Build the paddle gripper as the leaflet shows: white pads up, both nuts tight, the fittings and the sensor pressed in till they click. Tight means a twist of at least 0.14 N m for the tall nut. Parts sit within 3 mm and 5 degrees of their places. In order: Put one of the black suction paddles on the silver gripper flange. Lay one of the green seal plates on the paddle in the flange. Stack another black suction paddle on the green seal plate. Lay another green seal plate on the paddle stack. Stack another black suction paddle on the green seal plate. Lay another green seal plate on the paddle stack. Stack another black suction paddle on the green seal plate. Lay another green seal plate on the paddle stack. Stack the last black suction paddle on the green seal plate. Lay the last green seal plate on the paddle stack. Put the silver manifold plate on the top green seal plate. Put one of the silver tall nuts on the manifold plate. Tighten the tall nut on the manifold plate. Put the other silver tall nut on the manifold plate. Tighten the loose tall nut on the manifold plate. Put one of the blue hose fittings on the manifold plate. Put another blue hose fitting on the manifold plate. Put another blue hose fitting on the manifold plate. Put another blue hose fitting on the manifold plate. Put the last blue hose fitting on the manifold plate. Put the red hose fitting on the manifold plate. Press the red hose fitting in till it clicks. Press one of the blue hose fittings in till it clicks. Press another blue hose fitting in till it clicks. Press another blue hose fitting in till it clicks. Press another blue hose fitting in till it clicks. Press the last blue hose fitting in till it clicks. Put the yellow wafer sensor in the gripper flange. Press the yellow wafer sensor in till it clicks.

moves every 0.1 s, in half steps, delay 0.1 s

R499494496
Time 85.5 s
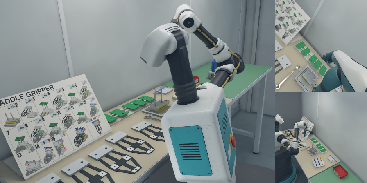C520 R528561535500600500409500542096t515488623i521606624m504606625r487607622l472604602e605572523

R499490496e495502506
R499484496e498496504
R502474496e500486503
R502464496501500502500e501476504
R502454496e502466503
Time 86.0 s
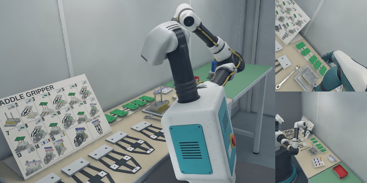C520 R528560535500600500409500542096t515488623i521606624m504606625r487607622l472604602e605570522

R501448494e511446494
R499440496e526420475
R499434496e535400458
R499438496e523418475
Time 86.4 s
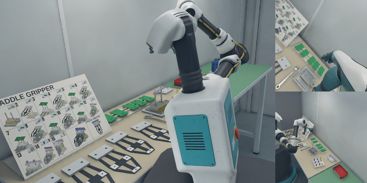C520 R529551535499600500409499541096t515488623i521606624m504606625r487607622l472604602e609558519

R498446497e508446497
R496448498e506450501
R494448499e508444497
R498446497e508444497
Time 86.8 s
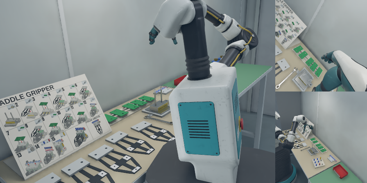C520 R529541535499600500409499541096t515488623i521606624m504606625r487607622l472604602e613543514

R496446495e506448501
R498446497e506448501
R496450498e502454506
R496450498e504452502
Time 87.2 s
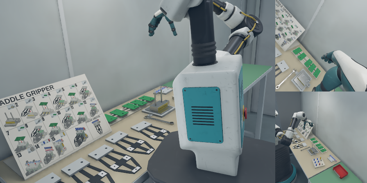C520 R529531534499600500409499541096t515488623i521606624m504606625r487607622l472604602e616529512

R496452498e502454503
R496448498e505446496
R496450498e503452500
R496450498e502452503
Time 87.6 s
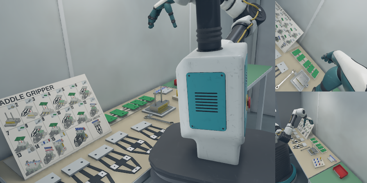C520 R529522534499600500409499541096t515488623i521606624m504606625r487607622l472604602e617518510

R496452498e501454504
R494452499e501454502
R494454499e501458504
R493452498e501454502
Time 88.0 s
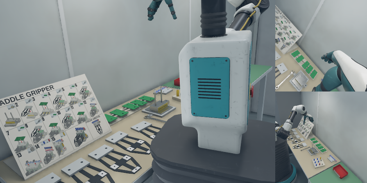C520 R529513535499600500409499541096t515488623i521606624m504606625r487607622l472604602e618507509

R496454498e500462507
R496454498e499458506
R496458498e499468511
R494458499e499464508
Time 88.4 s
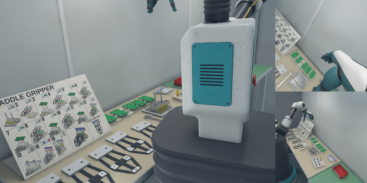C520 R529505535499600500409499541096t515488623i521606624m504606625r487607622l472604602e619497508

R494458499e499466508
R494458499e499464508
R495458496499500498500e499466508
R495456496e497464510
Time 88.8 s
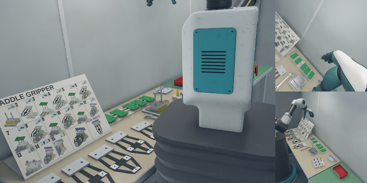C520 R529497535499600500409499541096t515488623i521606624m504606625r487607622l472604602e619489508

R494454499e499464511
R494456499e496474518
R494464499e492492529
R495472496e494498525
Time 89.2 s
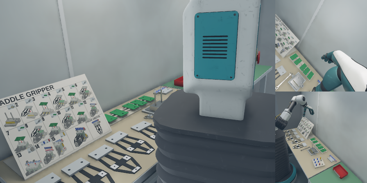C520 R529489535500600500409500542096t515488623i521606624m504606625r487607622l472604602e619480508

R493482498e495502516
Re496502505
hold
hold
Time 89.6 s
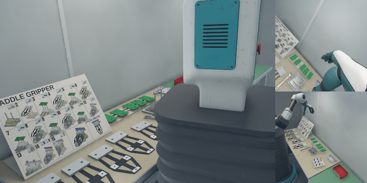C520 R528486535500600500409500542096t515488623i521606624m504606625r487607622l472604602e618479511

hold
hold
hold
R497496500502500499500
R497500502505498496500
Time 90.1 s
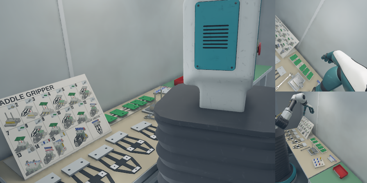C520 R528486535500600500409500541096t515488623i521606624m504606625r487607622l472604602e618478510

R495506506508496491500
R491514512512492486500
R491520517517488482500
R490526520522484476500
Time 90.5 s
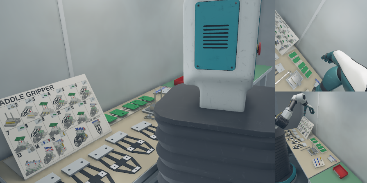C520 R529488536505600505408503539096t515488623i521606624m504606625r487607622l472604602e618477510

R490532526525480470500
R490536530529476465500
R490540533531472461500
R491544535533466454500
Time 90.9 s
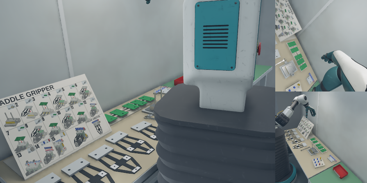C520 R528495542521595522405515528096t515488623i521606624m504606625r487607622l472604602e614473510

R491546535533460452500
R490546536534456446500
R487546535533452442500
R484548532531446436500
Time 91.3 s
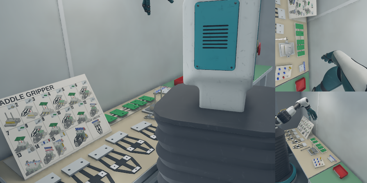C520 R528504551540577550409541510096t515488623i521606624m504606625r487607622l472604602e607469512

R479550529529440432500
R477550525526438429500
R473552521524434429500
R468552514519434427500
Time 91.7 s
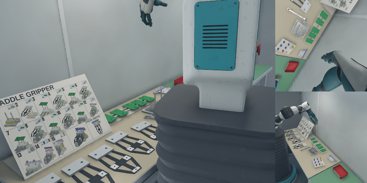C520 R525513558543544579437577492096t515488623i521606624m504606625r487607622l472604602e596463514

R465556510517432427500
R461560502513430425500
R460566493509430427500
R461568485506432430500
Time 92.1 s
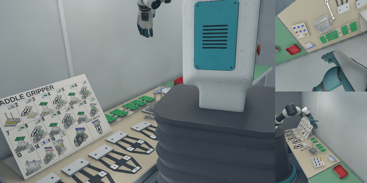C520 R518523562517517597487598484096t515488623i521606624m504606625r487607622l472604602e583461516

R461572479505434431500
R465570474503436435500
R468572469501438439500
R473570465499444446500
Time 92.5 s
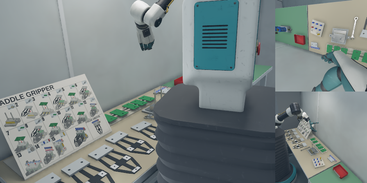C520 R509538559479514597539592495096t515488623i521606624m504606625r487607622l472604602e569462519

R476566463497448450500
R481560462496454455500
R485554464497458460500
R490548467497464467500
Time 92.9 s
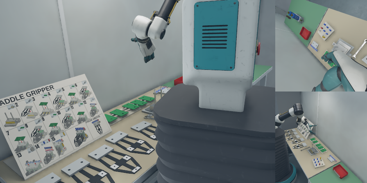C520 R503552552453527584567573513096t515488623i521606624m504606625r487607622l472604602e560466521

R494538472498472474500
R497528477498480481500
R497516482499486488500
R499508488500492493500
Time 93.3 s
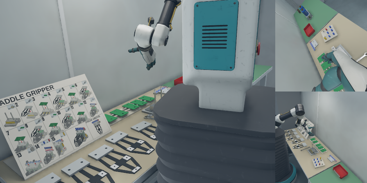C520 R501561546444538573576560527096t515488623i521606624m504606625r487607622l472604602e554469522

hold
hold
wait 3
R499494496
R498492494
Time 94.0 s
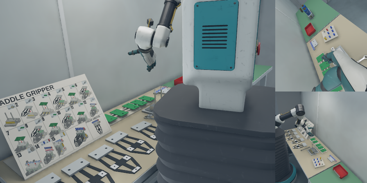C520 R501562545442541571577557529096t515488623i521606624m504606625r487607622l472604602e554470522

hold
hold
hold
hold
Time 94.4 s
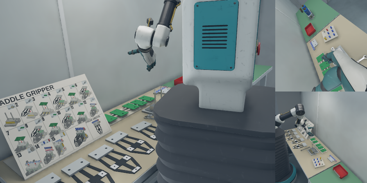C520 R501562545442540571577557529096t515488623i521606624m504606625r487607622l472604602e553469522

B499502505
B496507515
B492514529
B488520542
B485525553
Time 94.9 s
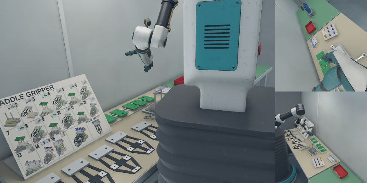C520 R496562540440541568575557532096t515488623i521606624m504606625r487607622l472604602e549469518

B483529563
B480532570
B478535576
B477536579
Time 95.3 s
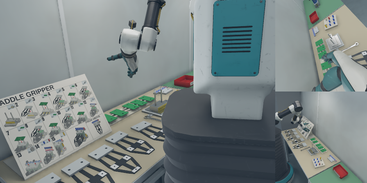C520 R476562514429540557569557545096t515488623i521606624m504606625r487607622l472604602e532469503

B478535578
B478535577
B479534573
B480531568
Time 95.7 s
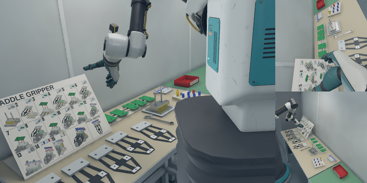C520 R458562476418540540557557560096t515488623i521606624m504606625r487607622l472604602e515469479

B483526558
B487522548
B491517536
B494511523
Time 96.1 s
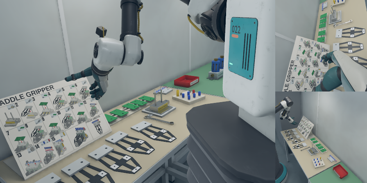C520 R450561445412540525545557568096t515488623i521606624m504606625r487607622l472604602e506470458

hold
hold
hold
hold
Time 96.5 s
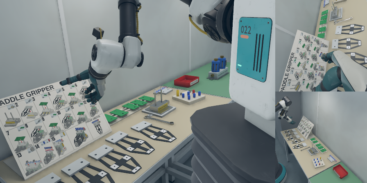C520 R449562438411540521542557570096t515488623i521606624m504606625r487607622l472604602e504470453

hold
hold
R501498502489502506500
R499504511476504511500
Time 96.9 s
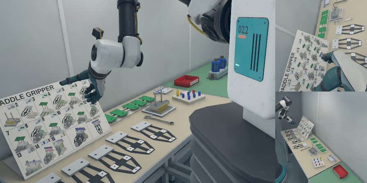C520 R449562438411540521542557570096t515488623i521606624m504606625r487607622l472604602e504469452

R496512521464506515500
R495514524459508519500
R494514522459508522500
R495512516461510522500
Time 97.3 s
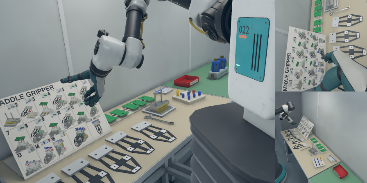C520 R447564441408537516539574555096t515488623i521606624m504606625r487607622l472604602e514483471

R494514512463510521500
R493512508467508520500
R494512505473508518500
R495510504480508513500
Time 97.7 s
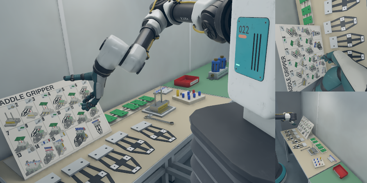C520 R446566445405527514531590531096t515488623i521606624m504606625r487607622l472604602e531510485

R496510501484508512500
R496510501484508512500
R494508502484508512500
R493510500480510513500e553652467
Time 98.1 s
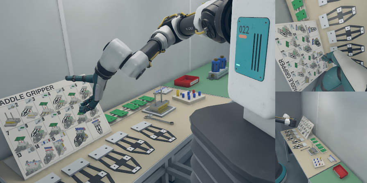C520 R445568446404521516524595518096t515488623i521606624m504606625r487607622l472604602e538525486

R489520499469520522500e553660447
R485530497457530533500
R484534495451538538500
R484534492448542537500
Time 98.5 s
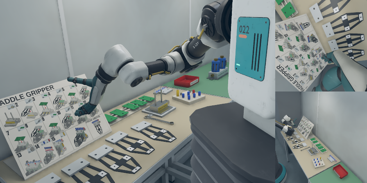C520 R444572448404512525511599496096t515488623i521606624m504606625r487607622l472604602e548555477

R484532489445542537500
R486532488445542537500
R489528489445540537500
R489526489445540537500
